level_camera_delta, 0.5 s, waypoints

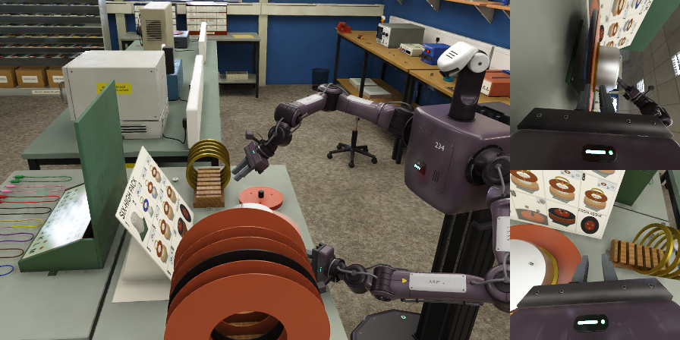R -52 667 1340, -70 71 1, -27 -27 92, 24. L 138 790 1057, -76 7 64, -5 -100 5, 16. Base. Camera 1680, 1 44 90, 100 -2 0

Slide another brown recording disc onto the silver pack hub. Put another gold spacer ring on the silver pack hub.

R464504540543501505500 L528465449469502497500 B500500500
